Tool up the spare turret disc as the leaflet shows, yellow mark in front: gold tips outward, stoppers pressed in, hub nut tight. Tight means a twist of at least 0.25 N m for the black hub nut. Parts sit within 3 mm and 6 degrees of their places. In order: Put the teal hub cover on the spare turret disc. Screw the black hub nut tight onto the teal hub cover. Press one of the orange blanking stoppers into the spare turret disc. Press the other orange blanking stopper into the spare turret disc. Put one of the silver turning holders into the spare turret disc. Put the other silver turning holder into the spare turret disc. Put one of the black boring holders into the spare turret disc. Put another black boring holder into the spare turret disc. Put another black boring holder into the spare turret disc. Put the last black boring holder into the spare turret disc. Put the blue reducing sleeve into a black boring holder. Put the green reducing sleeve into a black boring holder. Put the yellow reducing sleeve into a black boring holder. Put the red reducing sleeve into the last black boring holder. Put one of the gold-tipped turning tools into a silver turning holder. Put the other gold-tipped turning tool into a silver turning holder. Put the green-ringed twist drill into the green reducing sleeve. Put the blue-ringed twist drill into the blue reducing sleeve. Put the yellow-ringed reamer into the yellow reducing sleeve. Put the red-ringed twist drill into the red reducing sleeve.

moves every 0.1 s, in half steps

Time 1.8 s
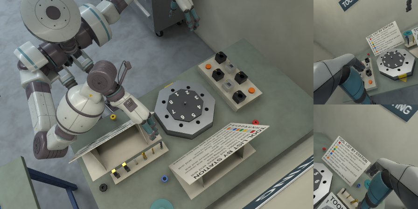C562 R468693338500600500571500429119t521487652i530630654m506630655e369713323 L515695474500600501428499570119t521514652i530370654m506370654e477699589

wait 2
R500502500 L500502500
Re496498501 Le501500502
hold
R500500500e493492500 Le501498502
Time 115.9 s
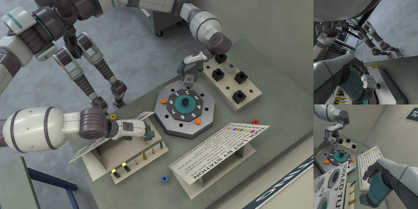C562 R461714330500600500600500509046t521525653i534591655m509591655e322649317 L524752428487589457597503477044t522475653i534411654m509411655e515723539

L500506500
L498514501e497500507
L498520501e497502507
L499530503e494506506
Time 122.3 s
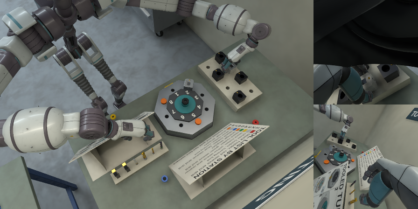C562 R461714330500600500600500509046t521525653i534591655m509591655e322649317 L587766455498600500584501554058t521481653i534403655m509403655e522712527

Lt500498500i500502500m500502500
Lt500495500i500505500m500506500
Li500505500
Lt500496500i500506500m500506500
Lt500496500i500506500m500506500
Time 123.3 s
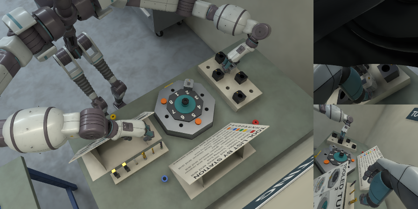C562 R461714330500600500600500509046t521525653i534591655m509591655e322649317 L587766455498600500584501554045t521475653i534410654m509410654e522712527

L500464500t502479496i499511498m500511497
L499442498
L497422499e507470507
L493408497500498500500e508466509
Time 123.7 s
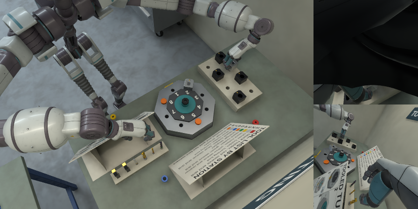C562 R461714330500600500600500509046t521525653i534591655m509591655e322649317 L587756455499600500584501554045t522475653i534410655m509410655e523708528

L487404492500494500500e506470513
L471406478500488500500e502480521
L455414465501480502500e496488529
L436432451501472502500e491496540
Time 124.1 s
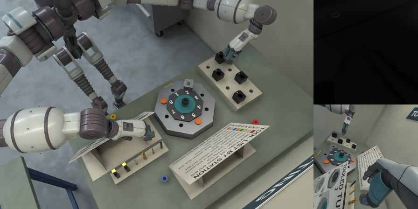C562 R461714330500600500600500509046t521525653i534591655m509591655e322649317 L582737450499600500579501561045t522475653i534410655m509410655e524704532

L422456441498466501500
L415478434498462501500
L415490434498460501500
L415496434497462502500
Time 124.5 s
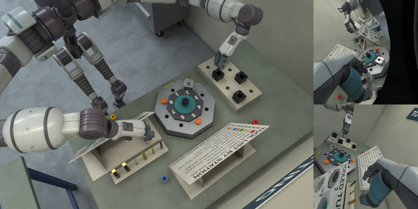C562 R461714330500600500600500509046t521525653i534591655m509591655e322649317 L565732437500600502560499580045t522475653i534410655m510410655e521706541

L415496434497462502500e488508532
L417494433496460501500
L415494434497460499500
L415494434498462501500
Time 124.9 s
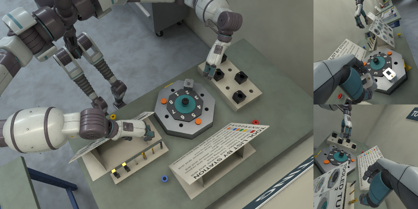C562 R461714330500600500600500509046t521525653i534591655m509591655e322649317 L547732423500600501534499594045t522475653i534410655m510410655e519708545

L414496433497462502500
L415496432496462501500
L417496433497462499500
L415494432497462499500
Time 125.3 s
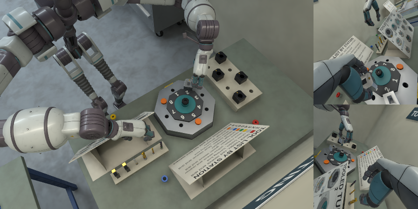C562 R461714330500600500600500509046t521525653i534591655m509591655e322649317 L529732409500600501507499600045t522475653i534410655m510410655e519711541

L414496433497462499500
L414496433497462499500
L417494433497462499500
L417494433500462500500
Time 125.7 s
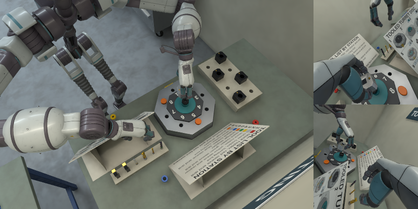C562 R461714330500600500600500509046t521525653i534591655m509591655e322649317 L511732395500600500478500598045t522475653i534410655m510410655e520717527

L417500433500462500500e499530397
L422516437499464498500e490534403
L430536443499468498500e481542414
L446560459500478500500e476546444
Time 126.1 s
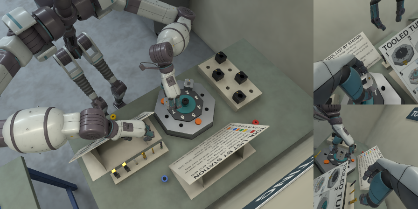C562 R461714330500600500600500509046t521525653i534591655m509591655e322649317 L495736382500600499453501588045t522475653i534410655m510410655e518725507

L466572475500486500500e478544474
L485562488e482534495
L495540496499498498500e489520505
L498516501e494508506
